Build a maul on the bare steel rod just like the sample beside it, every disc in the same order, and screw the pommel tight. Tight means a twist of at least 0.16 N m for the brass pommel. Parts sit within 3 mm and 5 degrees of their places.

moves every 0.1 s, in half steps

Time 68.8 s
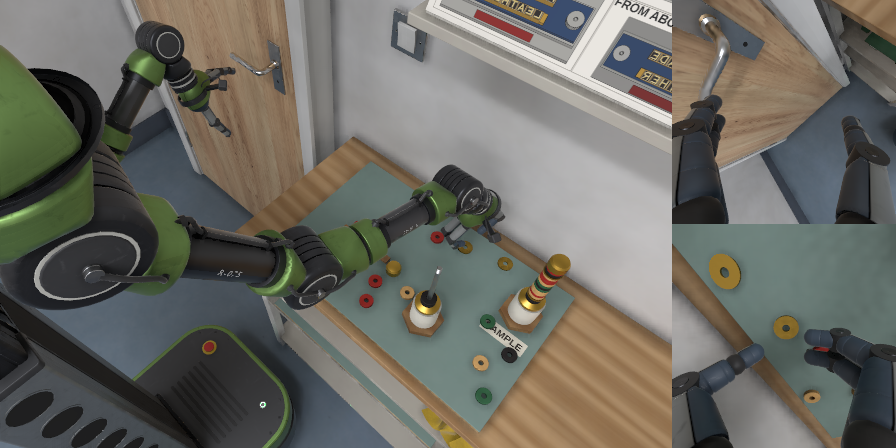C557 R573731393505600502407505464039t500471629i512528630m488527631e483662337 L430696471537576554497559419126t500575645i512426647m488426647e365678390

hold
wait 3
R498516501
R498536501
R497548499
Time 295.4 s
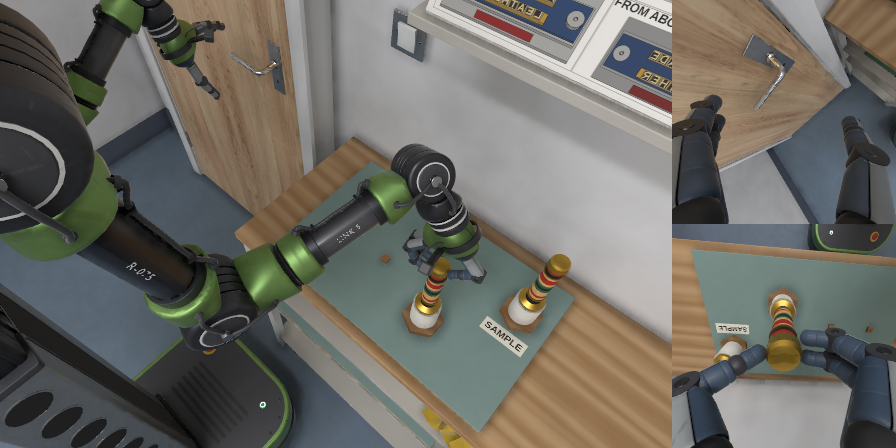C557 R543687348498600500417499556032t500474627i512524630m488524630e454647314 L430666471537576554497559419126t500575645i512426647m488426647e365648390

R500496500501370497500
R500496500501400496500
R499496498502436495500
R499498498
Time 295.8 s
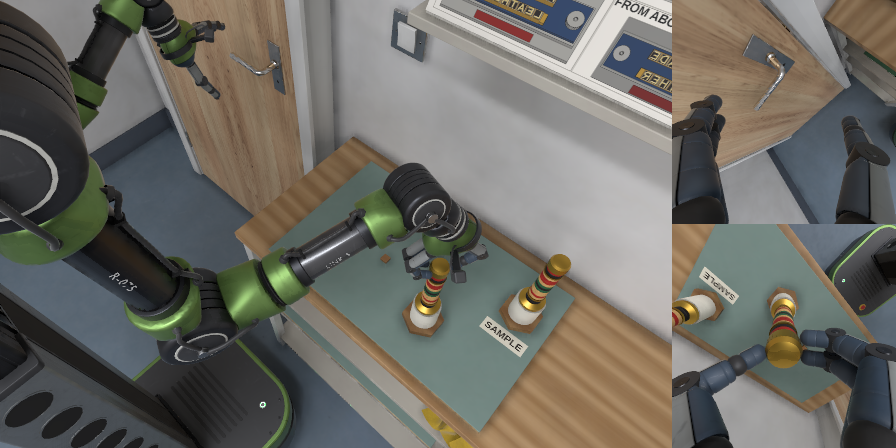C557 R543687348500600499401500486032t500474627i512524630m488524630e449648311 L430666471537576554497559419126t500575645i512426647m488426647e365648390

R497498499502488499500t500501500
hold
hold
Rt500502499
Rt500498502i500497501m500497501
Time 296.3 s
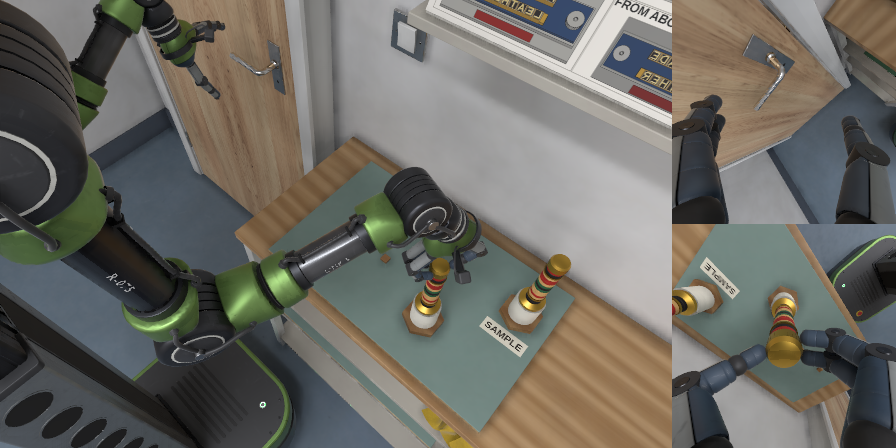C557 R543687348500600500402500481032t500475627i512524630m488524630e448648310 L430666471537576554497559419126t500575645i512426647m488426647e365648390

R497500499500508500500t500502501i500498500m500498500
R497500499500522500500t500508498i500493498m500494498
R497500499500560500500t500515492i500490495m500490495
R497500499500598500500t500515492i500489495m500489495
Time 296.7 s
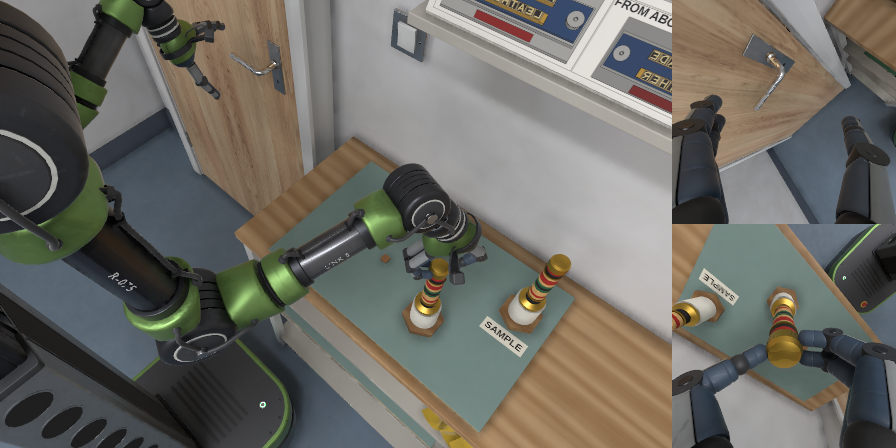C557 R543687348499600500400499499028t500477627i512522630m488521630e449648311 L430666471537576554497559419126t500575645i512426647m488426647e365648390

R497498499500628500500t500516492i500487494m500487495
R500498500499642498500t500515493
R500498500497646499500
R502498499497642499500
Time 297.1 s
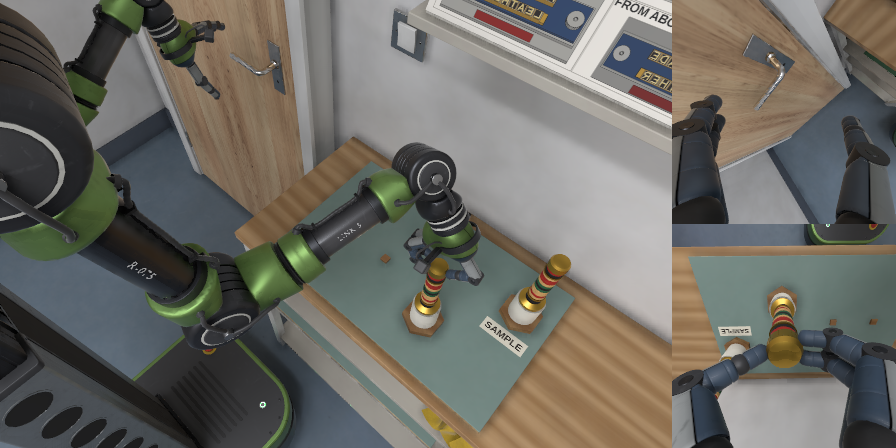C557 R543687348499600501422499562027t500477627i512522630m488521630e456647316 L430666471537576554497559419126t500575645i512426647m488426647e365648390

R501498497497618499500
R499498498496584499500t500511495i500490496m500491496
R497498497496540499500t500504499i500496499m500497499
R497498499498500501500t500499500i500501500m500501500
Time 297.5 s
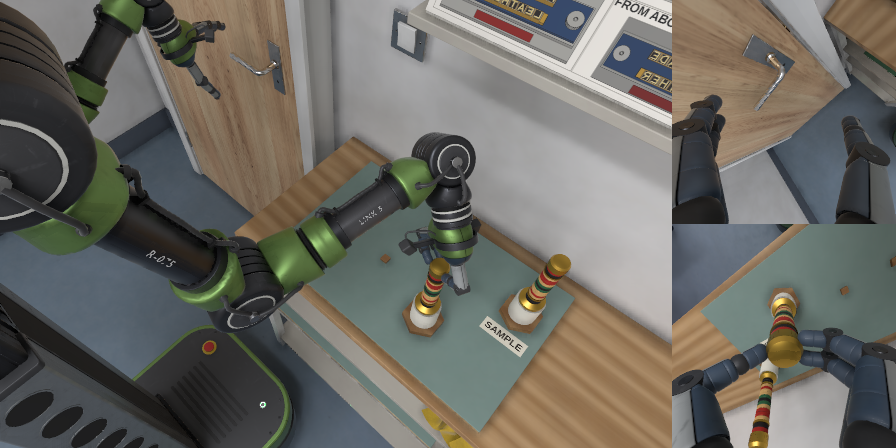C557 R543687348500600500466500594028t500476628i512522630m488521630e463645321 L430666471537576554497559419126t500575645i512426647m488426647e365648390

R497498499500446500500t500498499i500502500m500502500
R497500499500402500500t500498499i500502500m500502500
R496498499500370500500
R497498499499358498500i500501500
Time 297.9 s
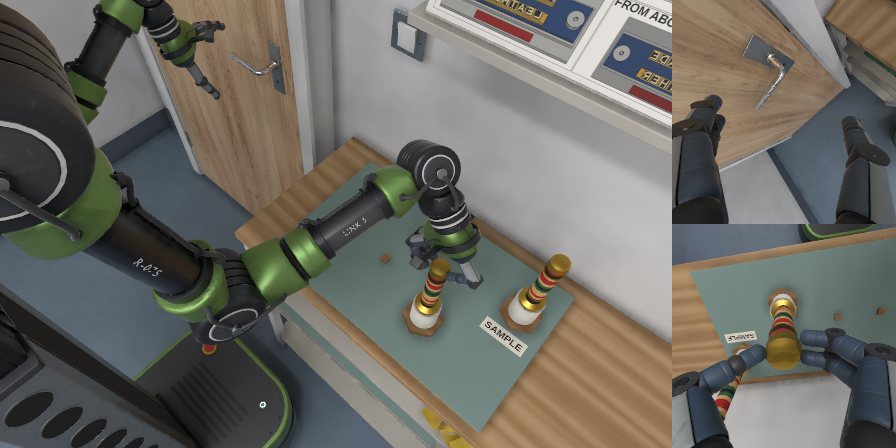C557 R543687348499600500430499572033t500474628i512524630m488523630e458646317 L430666471537576554497559419126t500575645i512426647m488426647e365648390

R497498499501354497500
R499498498501358497500t500501500
R499498498501384497500
R502496499502418495500t500498502i500497500m500497501
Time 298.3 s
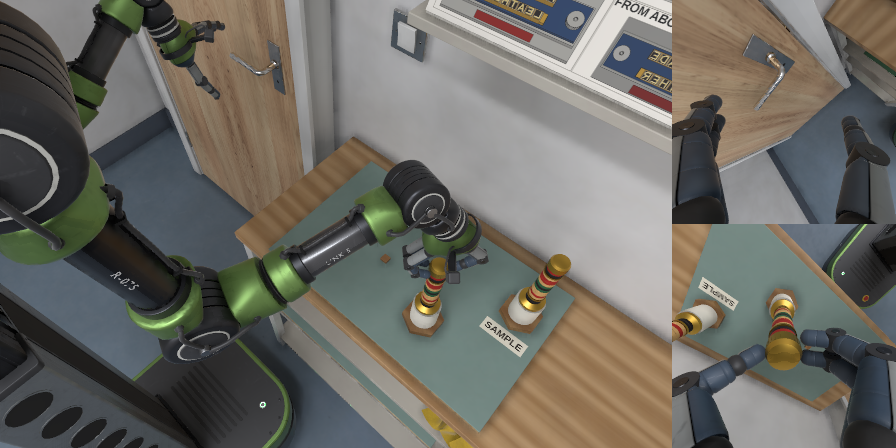C557 R543687348499600499400499494033t500474628i512524630m488523630e449648311 L430666471537576554497559419126t500575645i512426647m488426647e365648390

R500496500503462497500t500502500i500497499m500497499
R499498498501500497500t500509496i500493497m500493497
R497500499500554500500t500516492i500489495m500489495
R497500499500598500500t500516492i500488495m500488495
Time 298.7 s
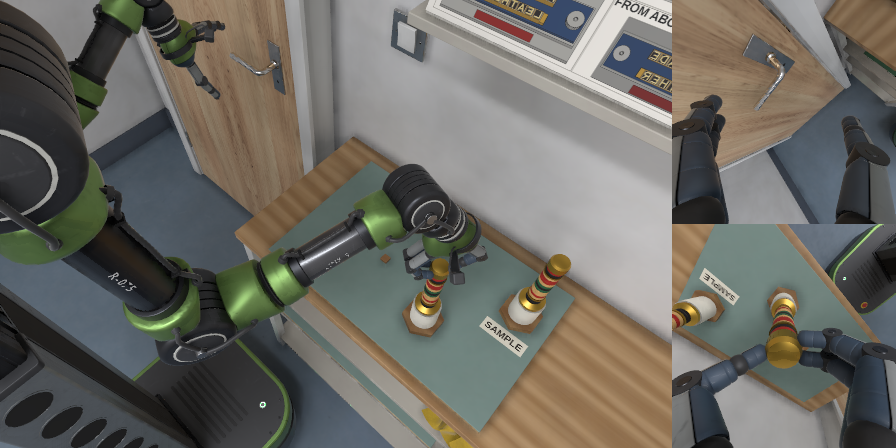C557 R543687348499600500400499499027t500476627i512521629m488521629e448648311 L430666471537576554497559419126t500575645i512426647m488426647e365648390

R497498499500630500500
R499498498499642498500i500488495m500488495
R500498500497646499500
R500498500497642499500
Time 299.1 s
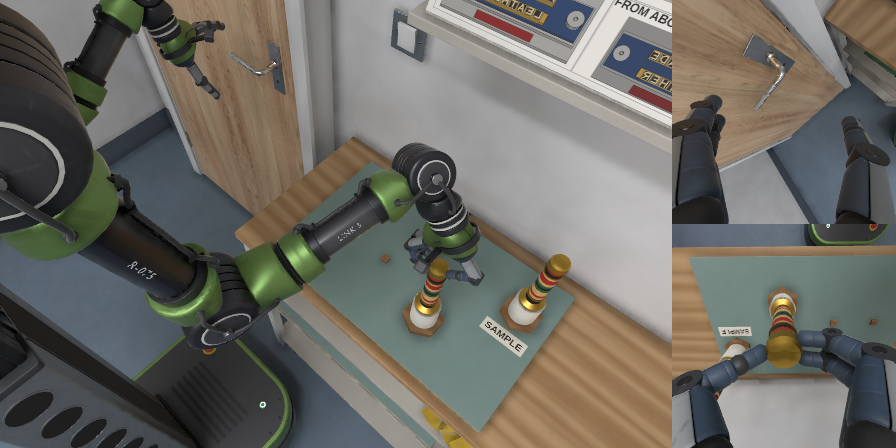C557 R543687348499600501429499570027t500477627i512521629m488521629e456647316 L430666471537576554497559419126t500575645i512426647m488426647e365648390

R500498500497618499500
R499498498497584499500t500511495i500490496m500490496
R499498496497540499500t500504499i500497499m500497499
R499498496498500501500t500499500i500501500m500501500
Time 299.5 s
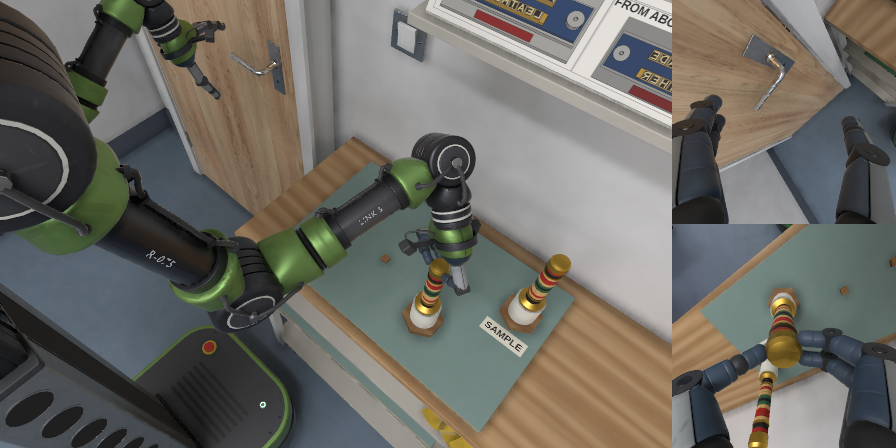C557 R543687348500600500467500594028t500476628i512521630m488521630e463645321 L430666471537576554497559419126t500575645i512426647m488426647e365648390

R497498499500446500500t500498500i500502500m500502500
R496498499500402500500
R496498499500370500500
R497498499499358498500
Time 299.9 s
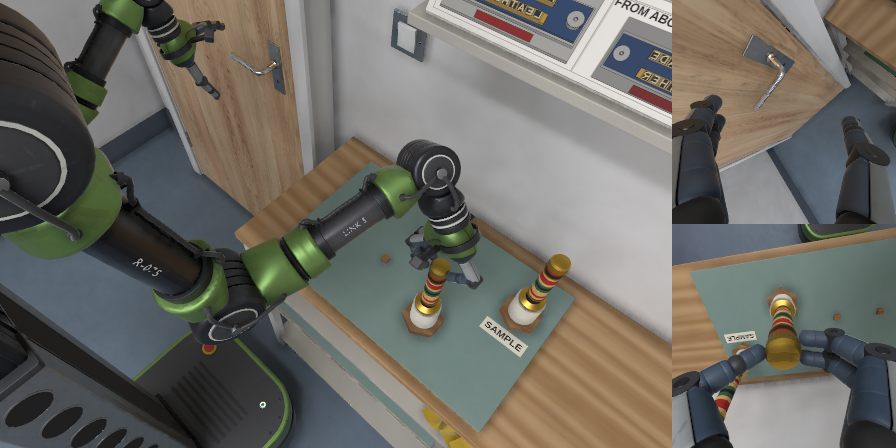C557 R543687348498600500423499564032t500474628i512523630m488522630e458646317 L430666471537576554497559419126t500575645i512426647m488426647e365648390

R499498498501354497500t500501499
R499498498501358497500
R502498499501384496500
R502496499502418495500t500498502i500498501m500498501
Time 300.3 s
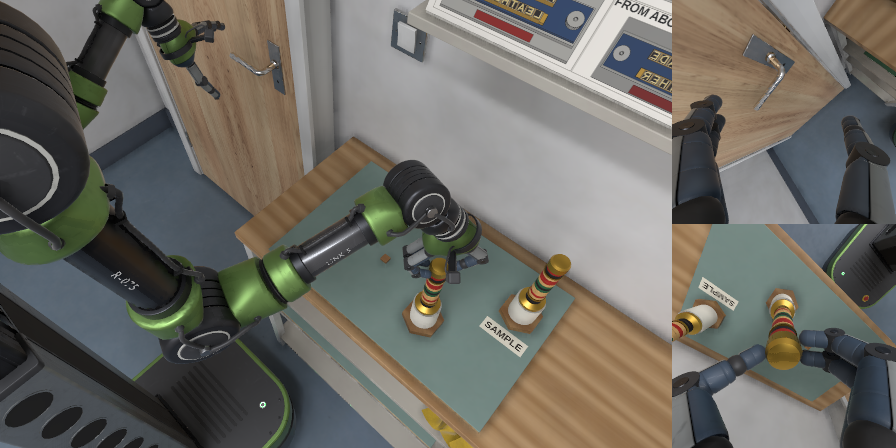C557 R543687348499600499400499501032t500474627i512523630m488523630e450648311 L430666471537576554497559419126t500575645i512426647m488426647e365648390

R500498500503462497500t500504499i500496499m500496499
R497498499502500499500t500511496i500492497m500492497
R496500499500554500500t500517492i500488495m500489495
R497498499500598500500t500515492
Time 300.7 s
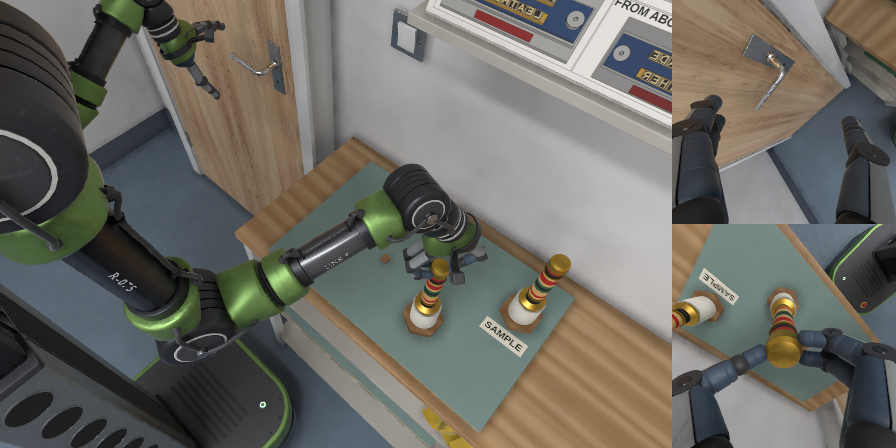C557 R543687348499600500400499499028t500476627i512521630m488521630e449648311 L430666471537576554497559419126t500575645i512426647m488426647e365648390

R497498499500630500500t500515493i500487495m500487495
R500498500499642498500
R500498500497648499500
R500498500497644499500
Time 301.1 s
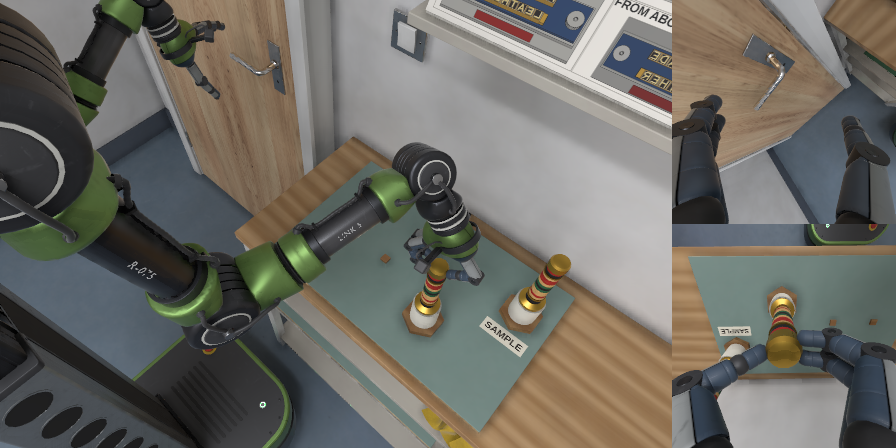C557 R543687348499600501429498570027t500476627i512521630m488521630e456647316 L430666471537576554497559419126t500575645i512426647m488426647e365648390

R501498497497618499500
R499498496497582499500t500511495i500490496m500490496
R499498496497540499500t500504499i500497499m500497499
R497498497498500501500t500499500i500501500m500501500
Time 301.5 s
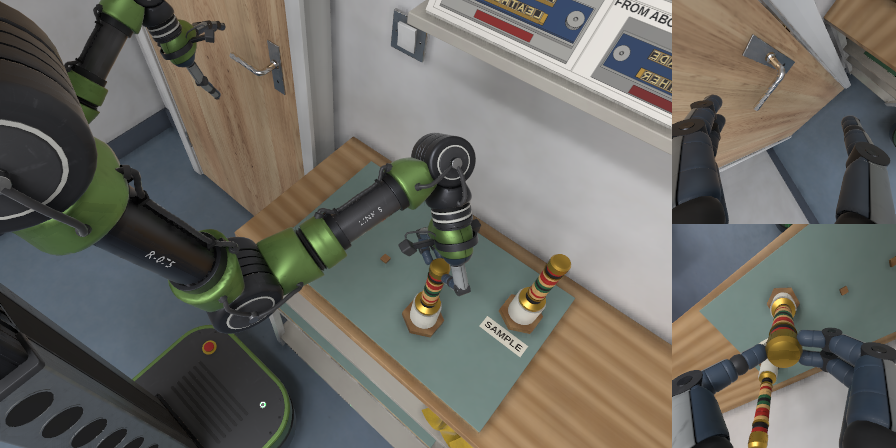C557 R543687348500600501466499594028t500476628i512521630m488521630e463645320 L430666471537576554497559419126t500575645i512426647m488426647e365648390

R497500499498448501500t500498500i500502500m500502500
R496500499498402501500i500502500m500502500
R496500499500370500500
R497498499499358498500
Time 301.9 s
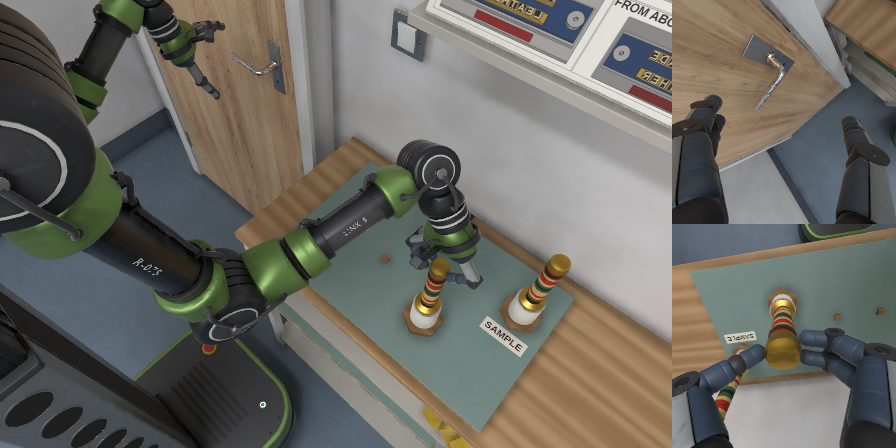C557 R543687348498600500423499564032t500474628i512523630m488523630e458646317 L430666471537576554497559419126t500575645i512426647m488426647e365648390

R499496498501354497500t500500499
R499496498501358497500
R502496499503384497500
R502498499502418495500
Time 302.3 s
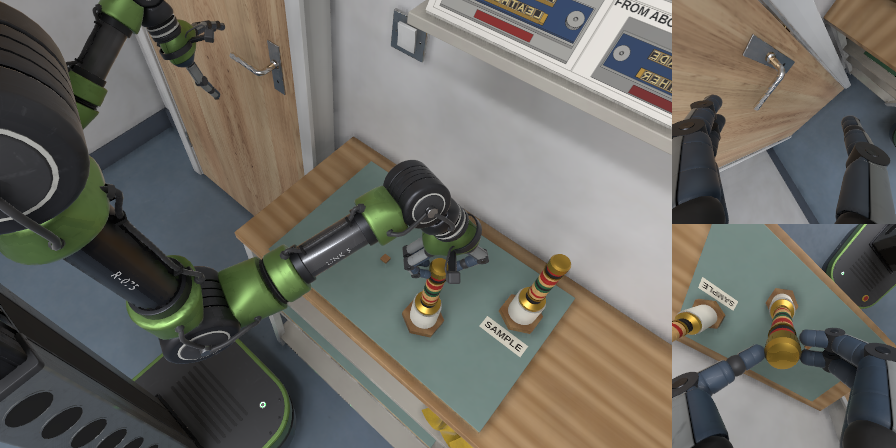C557 R543687348498600499400498501033t500473627i512523630m488523630e450648311 L430666471537576554497559419126t500575645i512426647m488426647e365648390

R500498500503454497500
hold
Rt500501501i500502500m500503500
hold
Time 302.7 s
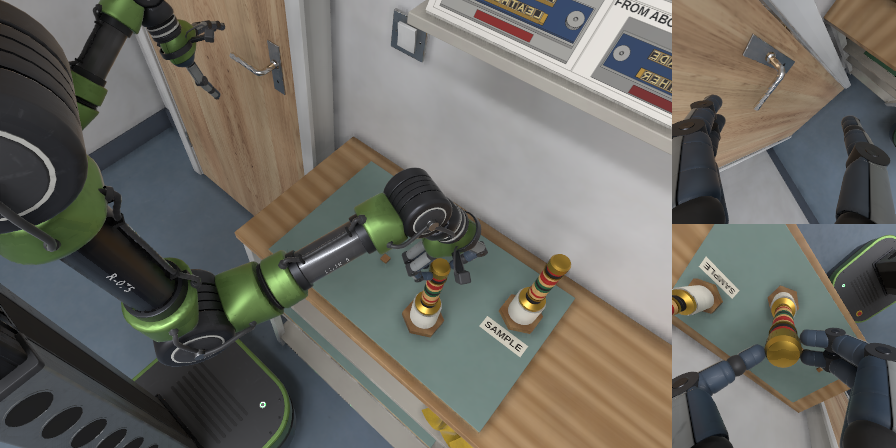C557 R543687348500600500402500480034t500474628i512524630m488524630e448648310 L430666471537576554497559419126t500575645i512426647m488426647e365648390

Rm500502500
hold
R497498499500504500500t500500501i500499500m500499500
R497498499500512500500t500506498i500495498m500495498
R497498499500540500500t500512494i500490496m500490496
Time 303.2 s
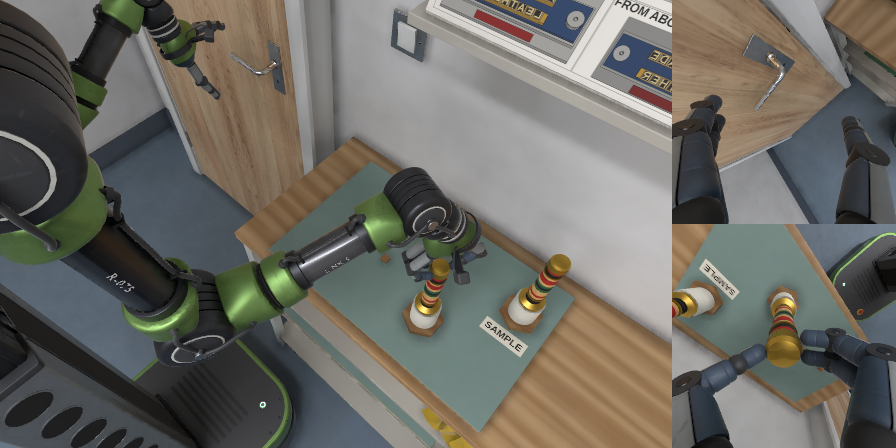C557 R543687348500600500401500484030t500476628i512523630m488523630e448648310 L430666471537576554497559419126t500575645i512426647m488426647e365648390

R497500499500580500500t500516491i500488495m500488495
R497498499498616501500t500513493
R499498498497636499500t500514493i500487495m500489496
R500498500497644499500
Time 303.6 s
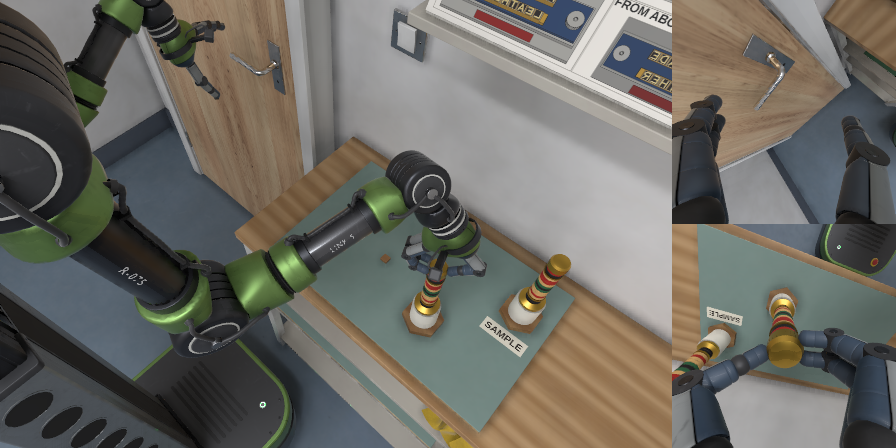C557 R542687348499600501411499545027t500478627i512522629m488521629e452647313 L430666471537576554497559419126t500575645i512426647m488426647e365648390

R500498500497648499500
R500498500497632499500
R499498498497602499500
R499498498497560499500t500507497i500493498m500494498
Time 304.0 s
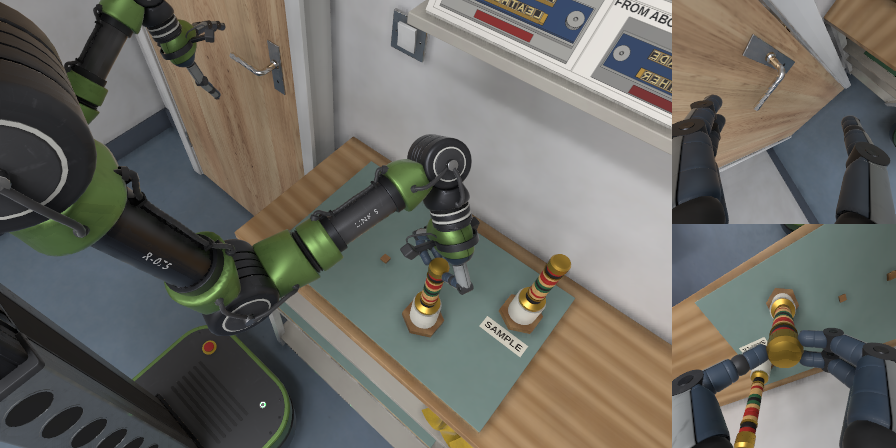C557 R543687348499600501460499592027t500478627i512522629m488521629e462645320 L430666471537576554497559419126t500575645i512426647m488426647e365648390

R499498496497522499500t500500499i500499500m500499500
R497498497497474499500t500499500i500502500m500501500
R497498499500424500500t500499500m500502500
R496498499500384500500
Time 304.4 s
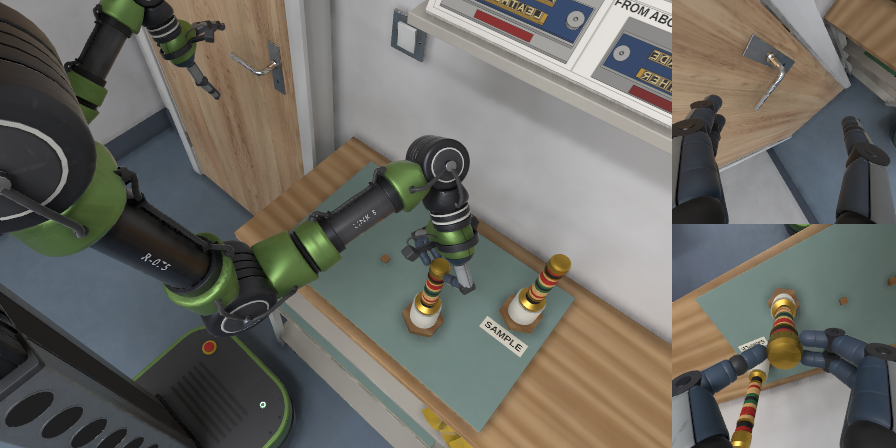C557 R543687348499600500445499584031t500475628i512523630m488523629e461645319 L430666471537576554497559419126t500575645i512426647m488426647e365648390

R497498499500364500500
R497498499501356497500t500500499
R500498500501354497500
R500498500501370496500t500501499
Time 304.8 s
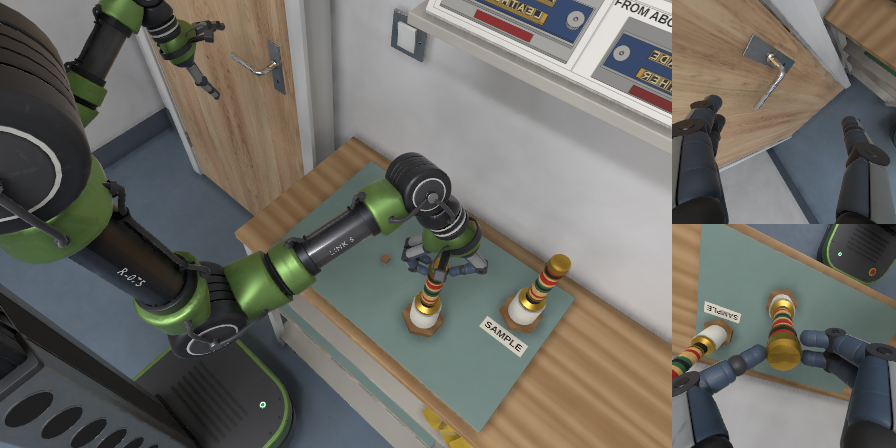C557 R543687348498600500402498518032t500474627i512524630m488524629e452648313 L430666471537576554497559419126t500575645i512426647m488426647e365648390

R500496500502400495500
R500498500502440495500t500497502i500496501m500496501
R499498498501478497500
R497498499500526500500i500496501m500496501
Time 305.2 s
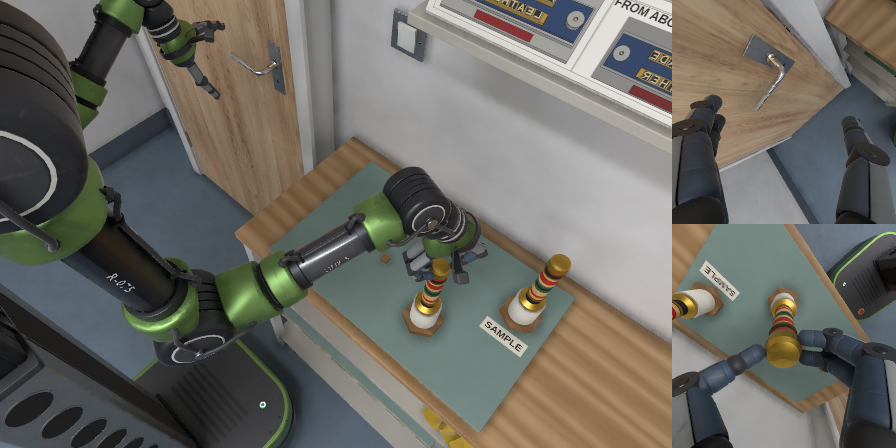C557 R543687348500600500401500484032t500472629i512521630m488521630e448648310 L430666471537576554497559419126t500575645i512426647m488426647e365648390

R497498499501578502500t500502500i500499500m500499500
R498498501500600500500t500510496i500495497m500495497
R500498500499592498500t500516492i500491495m500491495
R500498500499562498500t500516491i500489494m500489494
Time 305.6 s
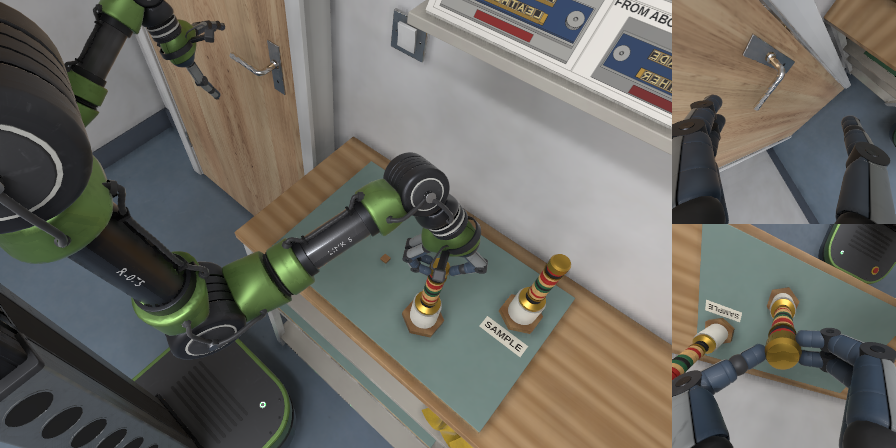C557 R543687348499600500404499528028t500475628i512520630m488520630e451648313 L430666471537576554497559419126t500575645i512426647m488426647e365648390

R499498498499534498500t500516492i500488495m500487494
hold
Rt500515493
hold
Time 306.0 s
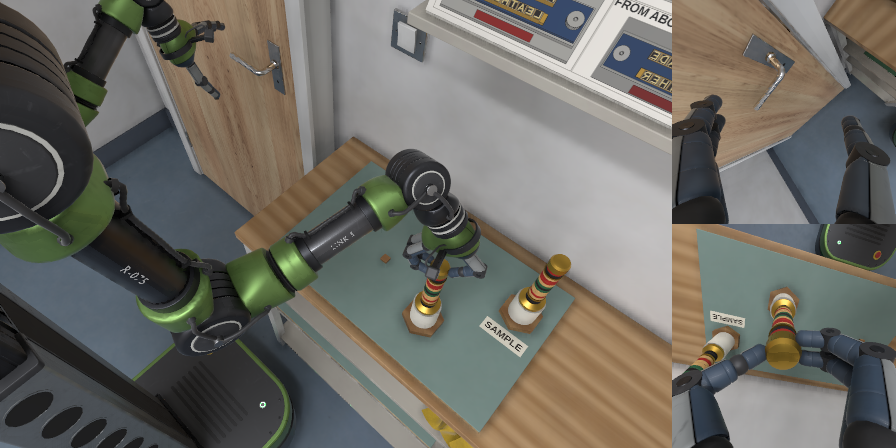C557 R543687348499600500409499541027t500476628i512520630m488520630e453647314 L430666471537576554497559419126t500575645i512426647m488426647e365648390

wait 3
R499496498t500508497i500494498m500493498
Rt500500499i500499500m500499500
R499494498t500499500i500501500m500501500
R497490499t500497500i500503500m500503500
R495474498t500497500i500504500m500504500
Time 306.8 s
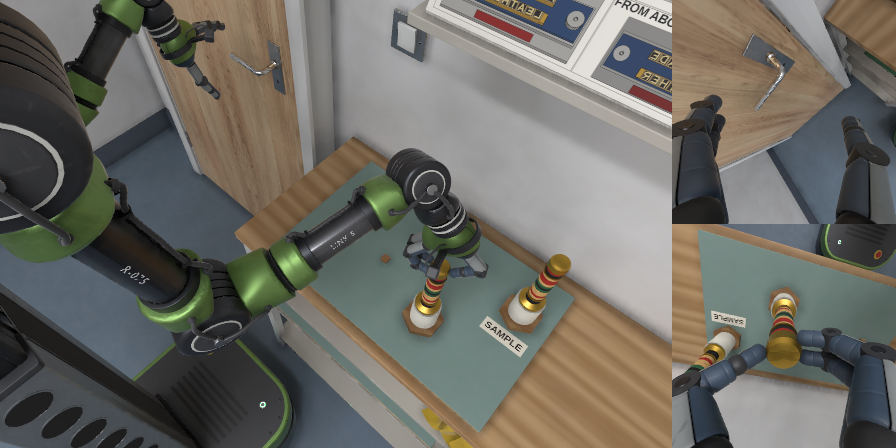C557 R543687348500600500409500541031t500474628i512521630m488522631e453647314 L430666471537576554497559419126t500575645i512426647m488426647e365648390

R488452496t500492504i500511500m500510500
R471428489t500484515i500514509m500513509
R451412481t500491510i500515511m500515511
R424408472t500493507i500510509m500510509
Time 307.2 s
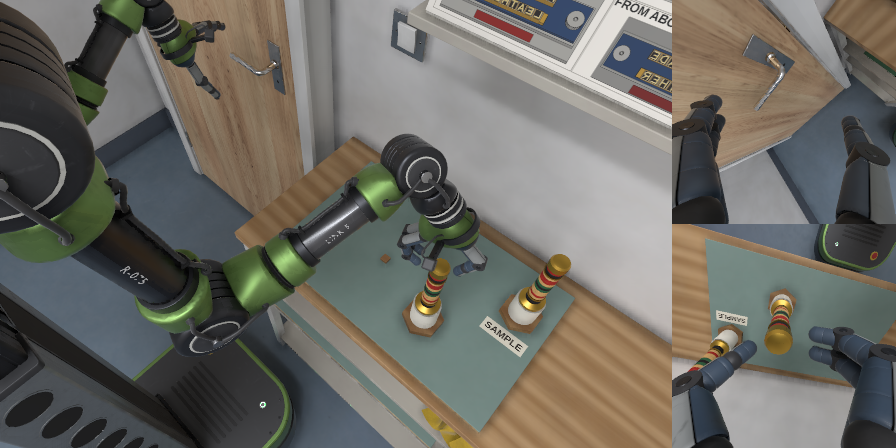C557 R539677347500600500409500542058t500461639i512535638m488536638e451648313 L430666471537576554497559419126t500575645i512426647m488426647e365648390

R406412463i500505504
R399426460
R401442461
R421460469
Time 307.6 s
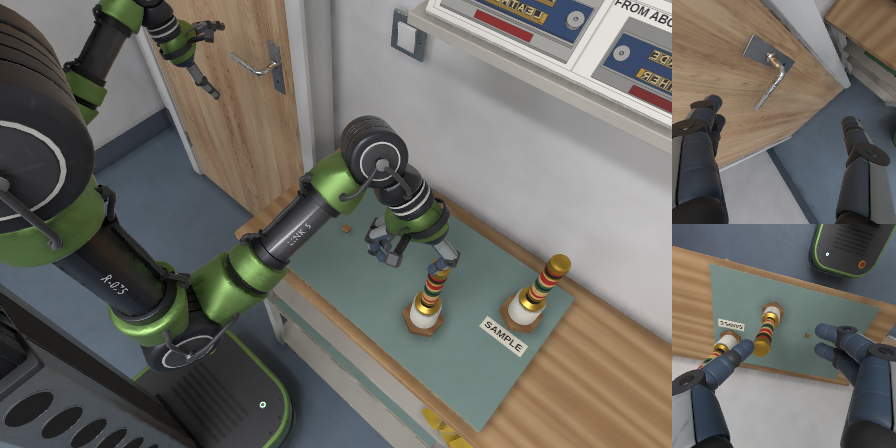C557 R524664341501600500409501542065t500459641i512540642m488540642e443648308 L430666471537576554497559419126t500575645i512426647m488426647e365648390

R443476478
R470488487
R485494495
R495498498
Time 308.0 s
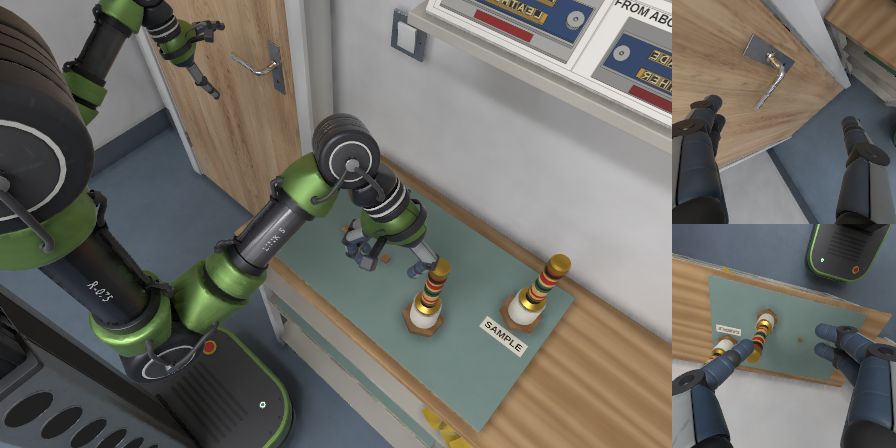C557 R517661338501600500409500542065t500459641i512541642m488540642e438649305 L430666471537576554497559419126t500575645i512426647m488426647e365648390

hold
hold
hold
hold
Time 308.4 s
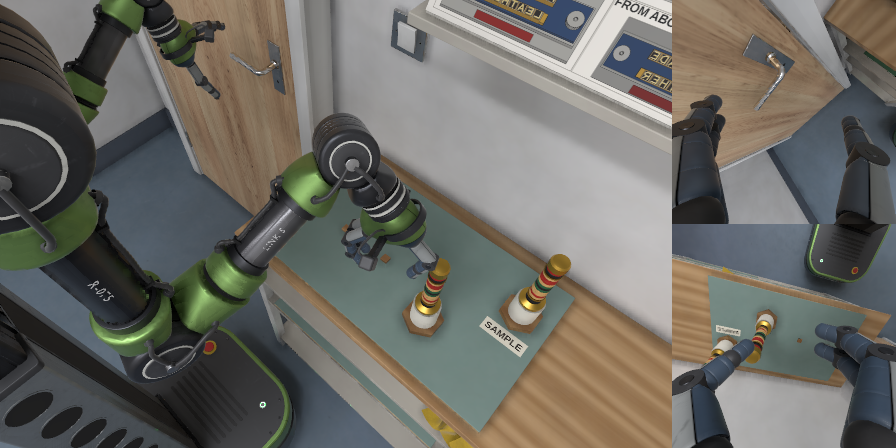C557 R517661338500600500409500542065t500459641i512541642m488540642e438648305 L430666471537576554497559419126t500575645i512426647m488426647e365648390

hold
hold
hold
hold
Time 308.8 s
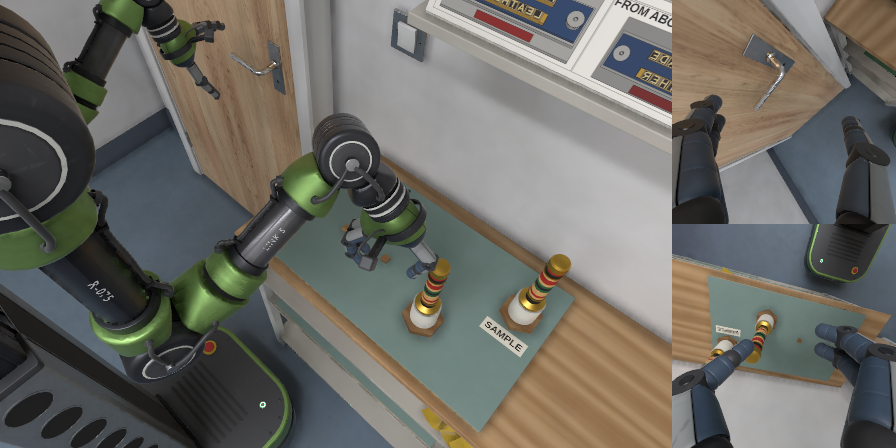C557 R517661338500600500409500542065t500459641i512541642m488540642e438649305 L430666471537576554497559419126t500575645i512426647m488426647e365648390

done
